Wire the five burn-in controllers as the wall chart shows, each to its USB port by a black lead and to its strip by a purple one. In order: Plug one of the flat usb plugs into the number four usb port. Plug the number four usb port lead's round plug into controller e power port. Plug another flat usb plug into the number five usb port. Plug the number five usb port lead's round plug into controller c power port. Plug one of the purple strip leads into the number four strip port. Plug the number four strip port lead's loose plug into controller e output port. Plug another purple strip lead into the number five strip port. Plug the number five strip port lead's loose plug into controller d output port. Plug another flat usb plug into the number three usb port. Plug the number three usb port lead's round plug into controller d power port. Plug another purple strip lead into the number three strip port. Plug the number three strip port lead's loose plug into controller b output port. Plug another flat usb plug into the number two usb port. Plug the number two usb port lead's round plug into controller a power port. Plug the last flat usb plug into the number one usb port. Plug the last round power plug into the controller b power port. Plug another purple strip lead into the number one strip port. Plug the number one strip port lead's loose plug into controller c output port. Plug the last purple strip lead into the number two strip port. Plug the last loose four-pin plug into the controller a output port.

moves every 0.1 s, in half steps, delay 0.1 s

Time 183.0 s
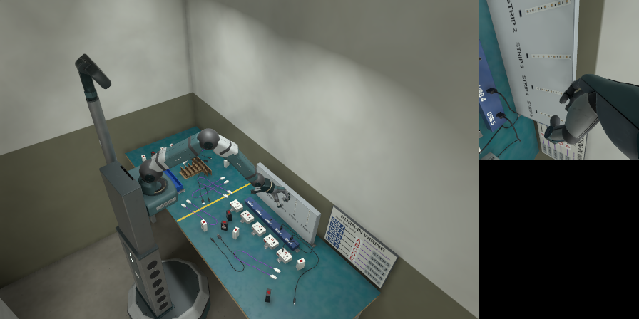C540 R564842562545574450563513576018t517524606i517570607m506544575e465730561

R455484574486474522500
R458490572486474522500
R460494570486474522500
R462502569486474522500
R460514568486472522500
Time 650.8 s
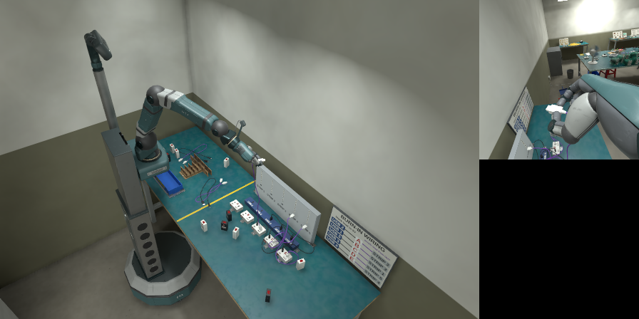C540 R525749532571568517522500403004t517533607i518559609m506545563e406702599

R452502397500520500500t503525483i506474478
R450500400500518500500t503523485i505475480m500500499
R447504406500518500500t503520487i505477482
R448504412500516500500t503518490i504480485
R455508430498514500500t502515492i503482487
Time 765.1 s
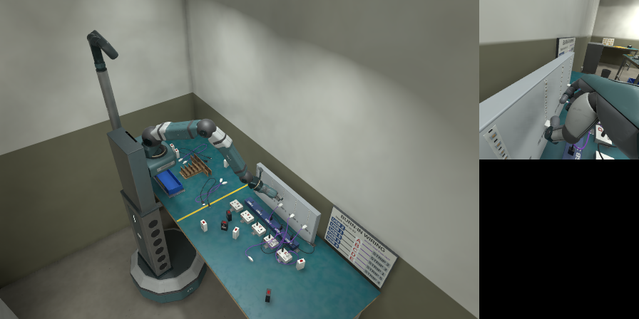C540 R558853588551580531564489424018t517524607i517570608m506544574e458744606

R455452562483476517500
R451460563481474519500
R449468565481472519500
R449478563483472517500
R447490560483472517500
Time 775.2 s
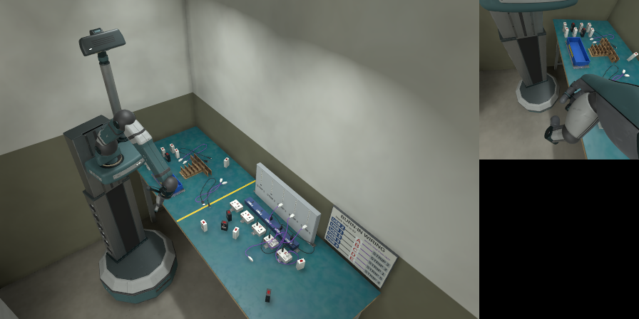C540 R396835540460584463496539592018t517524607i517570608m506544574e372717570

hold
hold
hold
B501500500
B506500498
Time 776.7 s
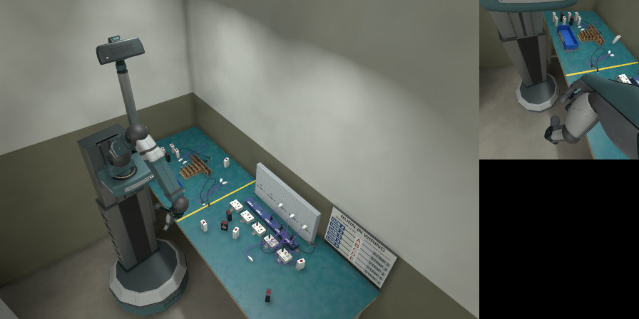C540 R417834505456584467507539592018t517524607i517570608m506544574e397717537

R500500498 B570497470
B572497471
B574497472
B575497471
B575497472
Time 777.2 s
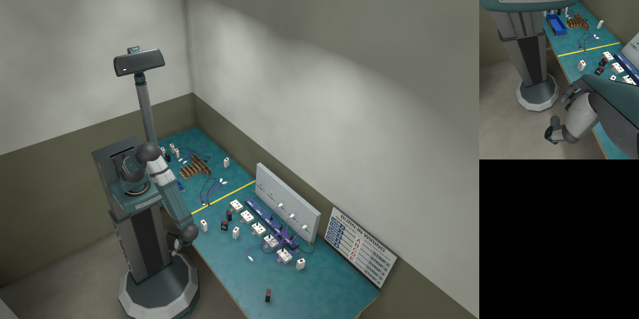C540 R433834468453584472517539590018t517524607i517570608m506544574e415717503

B574497472
B573497473
B571498473
B568498475
B564498475
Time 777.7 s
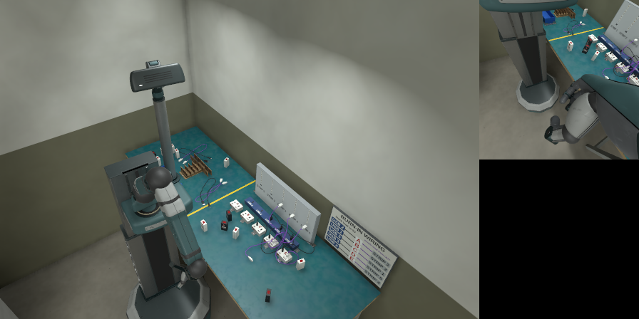C540 R444835434451584477525539588018t517524607i517570608m506544574e428717474

B560498477
B555498480
B550499482
R500500502 B543499484
B536499486
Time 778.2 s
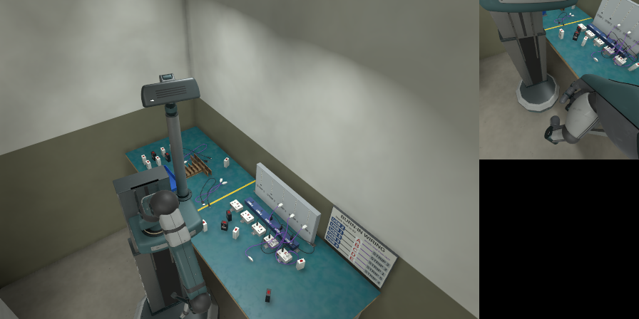C540 R451835402449584481533539586018t517524607i517570608m506544574e440717440

B530499488
B523499492
B516499495
B508499497
B503499501
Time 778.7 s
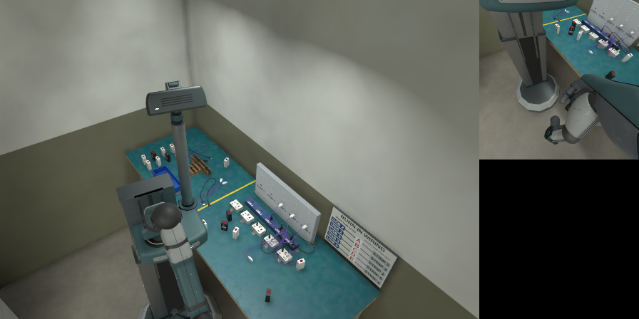C540 R453835391448584483535539585018t517524607i517570608m506544574e443717429

B503499506
B507499514
B511500523
B514500532
R502500502 B518500540
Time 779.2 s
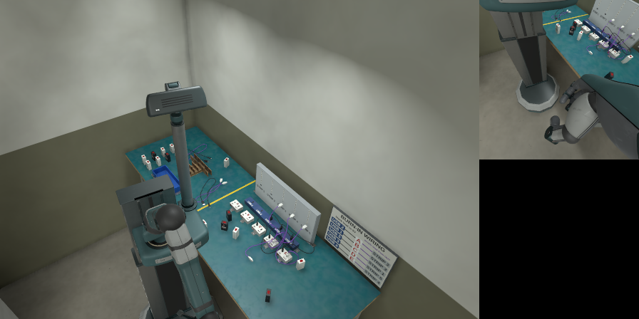C540 R460835391449584480530539587018t517524607i517570608m506544574e449717427

R502500502 B521500548
B524501557
R502500498 B527501565
B530502571
R502500502 B533502577
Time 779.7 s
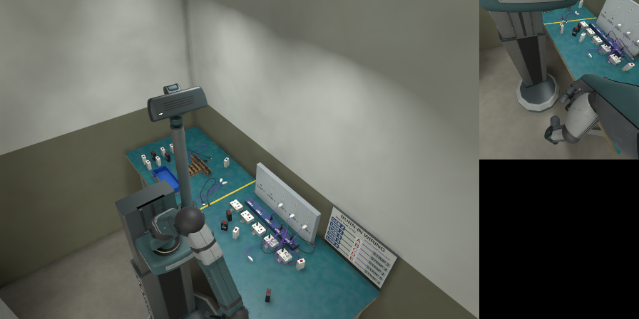C540 R485834391454584470513539591018t517524607i517570608m506544574e467717425

B535503581
R502500500 B537503584
B538504587
B539504589
B540504590
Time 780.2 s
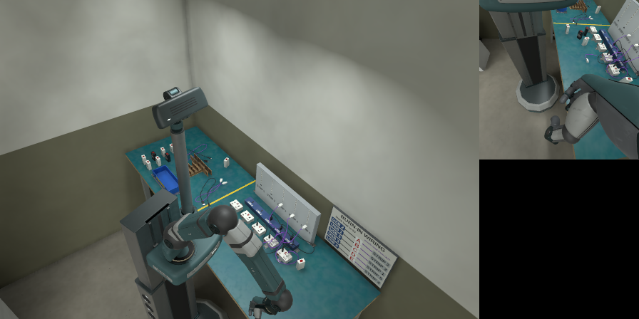C540 R523835402465584458486539591018t517524607i517570608m506544574e495717429

B540504589
B540504588
B540504587
B540504586
B538504583
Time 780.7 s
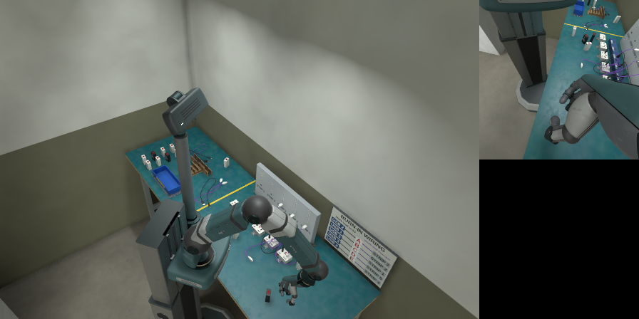C540 R557835425480584449458539582018t517524607i517570608m506544574e523717442

B537504579
B535504574
B534503569
B531503563
B528503559
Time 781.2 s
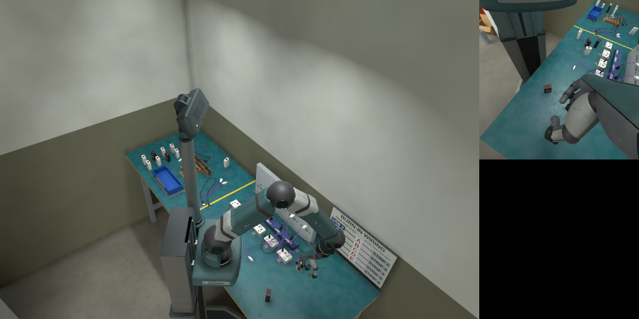C540 R580835453494584446437539567018t517524607i517570608m506544574e542717459

B525503553
B522502546
B519502539
B516502533
B513502526
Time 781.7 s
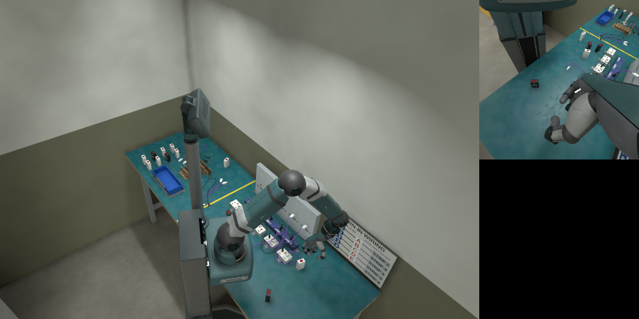C540 R590835472503584445427539556018t517524607i517570608m506544574e552717473

R500500498 B509501518
B505501511
R499498496
hold
hold
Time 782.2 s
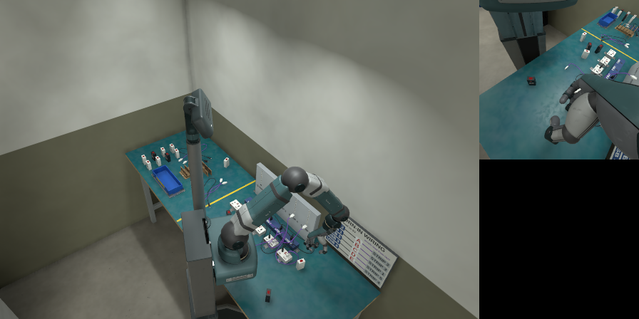C540 R592834476505584446425539554018t517524607i517570608m506544574e554717475

hold
hold
hold
hold
hold
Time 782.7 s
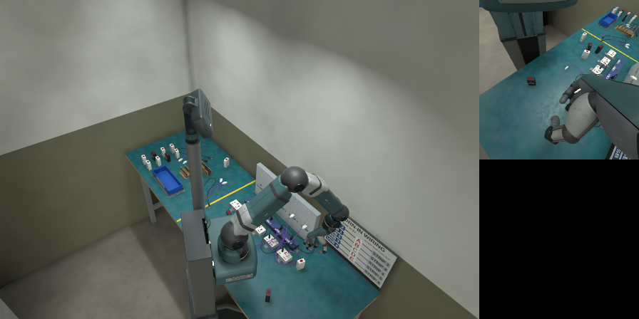C540 R592834476505584446425539553018t517524607i517570608m506544574e554717475

R494504509500496502500 B500500500
R489508520499492504500
R477516539497488506500
R467524553496482510500
R455532565496476512500
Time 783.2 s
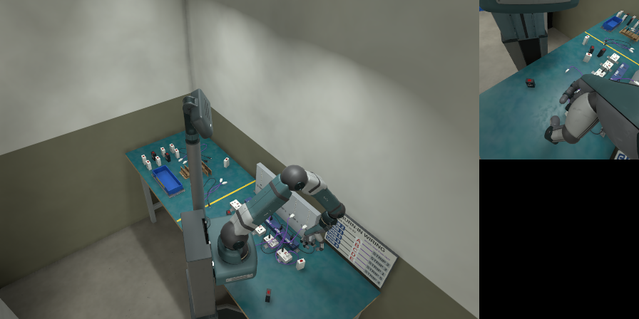C540 R587838484507583445419537546018t517524607i517570608m506544574e554719481

R448534570494472513500
R440538569493470515500
R436538566493470515500
R433538562492470513500
R432538556492470513500
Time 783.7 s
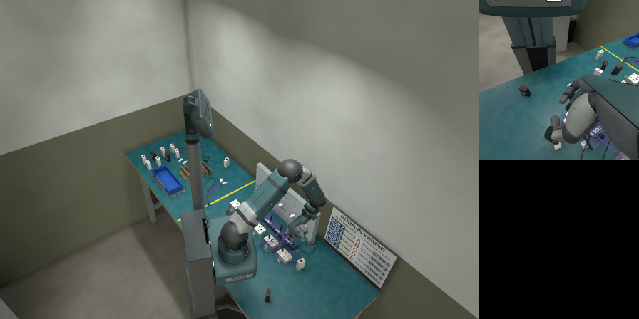C540 R571847503512580441406528519018t517524607i517570608m506544574e552727500

R429538549492470513500
R428538545490470513500
R426540541490470513500
R425540534488470512500
R424538528488470510500
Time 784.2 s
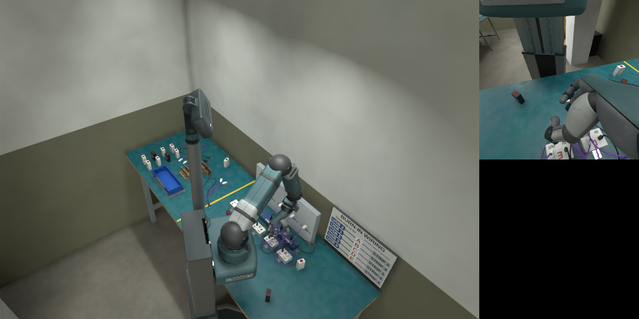C540 R552857515521576438402518489018t517524607i517570608m506544574e543737519

R425538524488470510500
R424538520489470508500
R424538516487470508500
R423538510487470508500
R426540504487470506500
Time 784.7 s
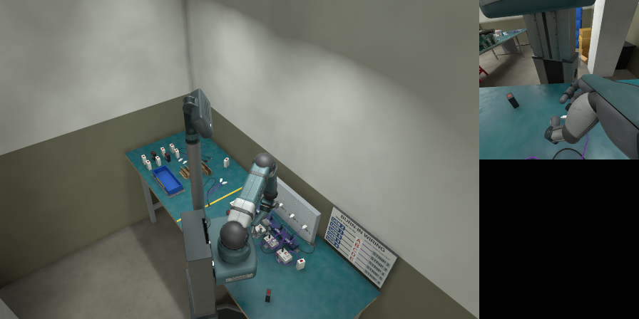C540 R531867521534570436408508461018t517524607i517570608m506544574e527750535

R433542501487472506500
R442544496487476504500
R456552495491482503500
R470560495495486503500
R484568497498492502500
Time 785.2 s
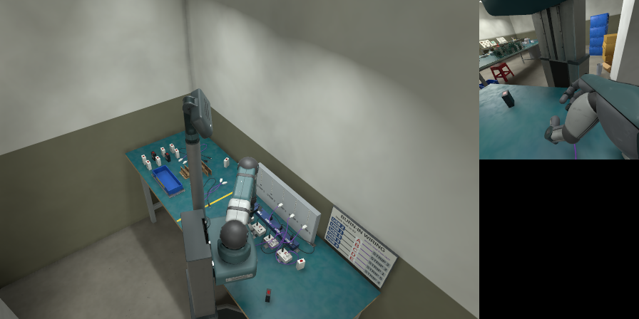C540 R518878521544564438418501443018t517524607i517570608m506544574e514761542

R496572499
R502566498
R502556498
R500540500
R500526500
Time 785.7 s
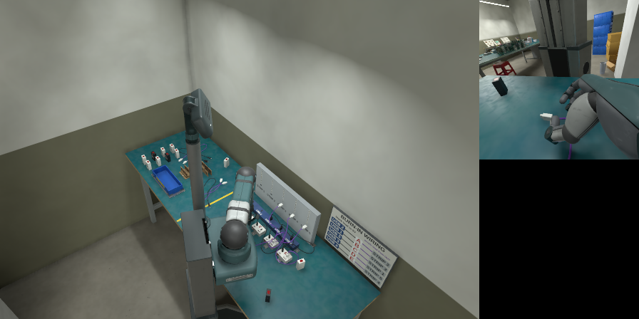C540 R517896521545564438419500441018t517524607i517570608m506544574e511780544

R500512500
R500504500
hold
hold
R508502489500504500500
R514506476500508500500
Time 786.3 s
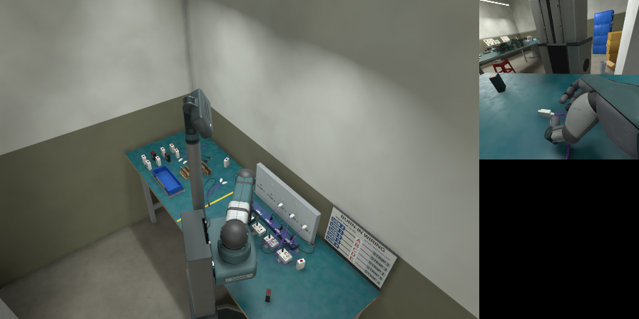C540 R517897521545564438419500441018t517524607i517570608m506544574e512782544

R518508464500510500500
R518508462500512500500
R515510468500510500500
R512514476500508500500
R508518487
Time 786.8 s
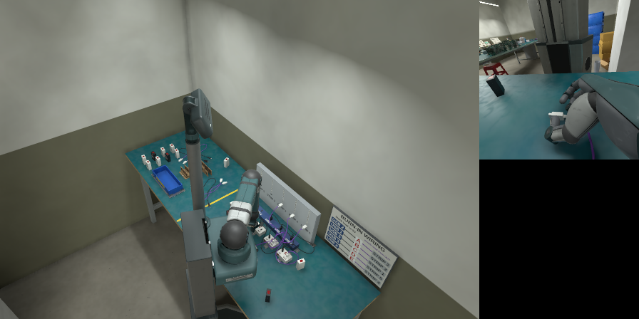C540 R521899513539564434414500449018t517524607i517570608m506544574e519782543

R504520499500502500500
R507514505500502500500
R511508508500504500500
R515504509500506500500
R517502509500506500500
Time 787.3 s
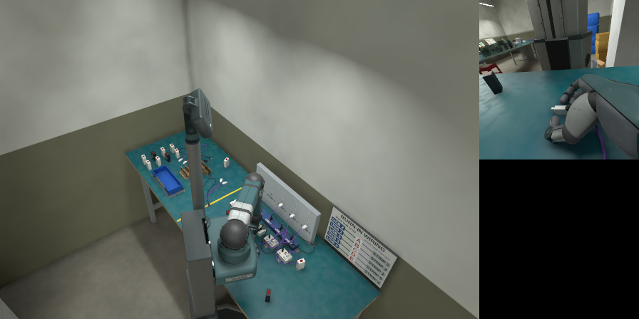C540 R523903512537564433412500452018t517524607i517570608m506544574e522786542

R515504509500506500500
R513504508
R511504510500504500500
R507504507
R507504505500502498500
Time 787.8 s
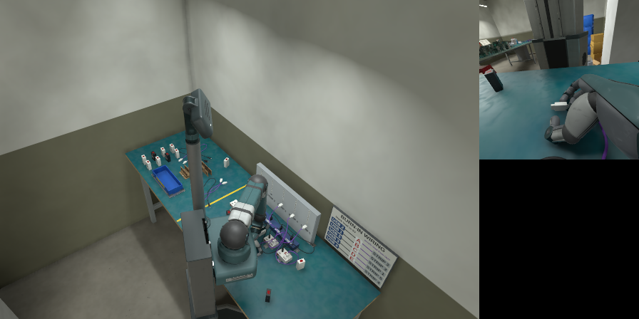C540 R527904514533564431410499456019t517524607i517570608m506544574e526789540

R505502505m500499500
R504502503500502500500i500500499
hold
hold
R500500502i500499500
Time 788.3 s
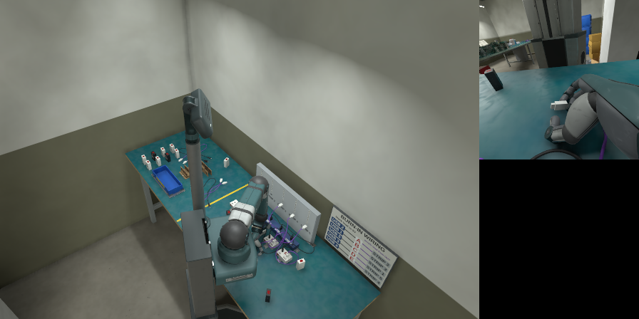C540 R528904515532564430409500458018t517524606i517570607m506543574e527789540

Rt501505500i501495500
Ri500500501
R500500500i500501500m500501500
hold
Rt500501500
